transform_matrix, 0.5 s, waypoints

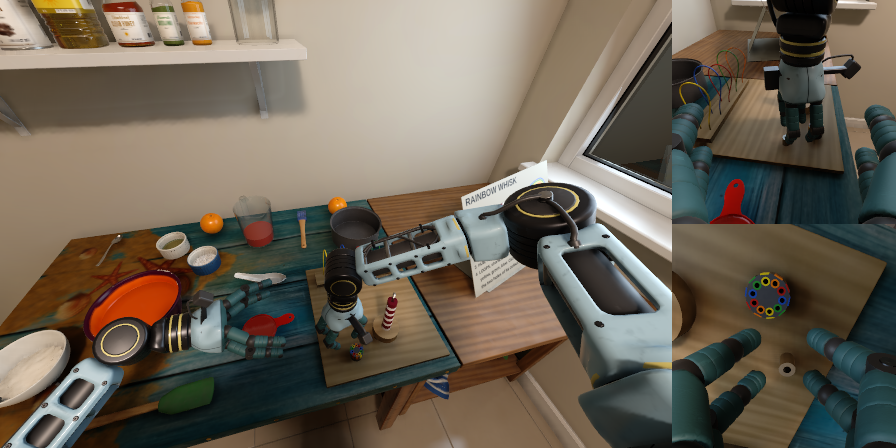R 413 -96 810, -1 0 -100, -33 94 0, 32, tips 19 -24 131, 19 24 131, -19 23 131, -19 -23 131. L 416 49 937, 14 -96 -26, -99 -15 0, 112, tips 19 66 131, 19 -66 131, -19 -66 131, -19 66 131. Base. Camera 136 -18 1389, 74 -17 -65, -22 -97 0
right matrix: -0.943 -0.332 -0.006 0.413 -0.332 0.943 -0.002 -0.096 0.007 0.000 -1.000 0.810; gripper: 0.032; thumb: 0.019 -0.024 0.131; index: 0.019 0.024 0.131; middle: -0.019 0.023 0.131; ring: -0.019 -0.023 0.131
left matrix: 0.039 -0.989 0.140 0.416 -0.257 -0.146 -0.955 0.049 0.966 0.001 -0.260 0.937; gripper: 0.112; thumb: 0.019 0.066 0.131; index: 0.019 -0.066 0.131; middle: -0.019 -0.066 0.131; ring: -0.019 0.066 0.131
base: 0.000 0.000 0.000

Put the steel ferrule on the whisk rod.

right matrix: -0.938 -0.347 0.002 0.413 -0.347 0.938 0.002 -0.095 -0.002 0.001 -1.000 0.797; gripper: 0.024; thumb: 0.019 -0.019 0.131; index: 0.019 0.018 0.131; middle: -0.019 0.018 0.131; ring: -0.019 -0.018 0.131
left matrix: 0.039 -0.989 0.140 0.416 -0.257 -0.145 -0.955 0.049 0.966 0.001 -0.260 0.937
